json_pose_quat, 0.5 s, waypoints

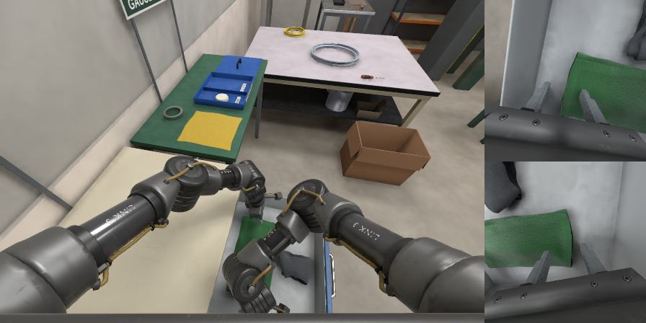R 211 -28 770, 16 2 -99, -98 13 -15, 56. L 500 -79 757, 1 -20 -98, -98 19 -5, 58. Base. Head 0 50. Camera 126 0 1548, 64 0 -77, 0 -100 0
{"right": {"position": [0.211, -0.028, 0.770], "rotation": [0.067, -0.656, 0.750, -0.043], "gripper": 0.056}, "left": {"position": [0.500, -0.079, 0.757], "rotation": [0.062, 0.631, -0.769, 0.082], "gripper": 0.058}, "base": [0.000, 0.000, 0.000], "head": [-0.001, 0.873]}

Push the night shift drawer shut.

{"right": {"position": [0.241, -0.098, 0.860], "rotation": [0.136, -0.777, 0.615, 0.008], "gripper": 0.041}, "left": {"position": [0.510, -0.069, 0.837], "rotation": [0.053, 0.671, -0.737, 0.059], "gripper": 0.064}, "base": [0.000, 0.000, 0.001]}
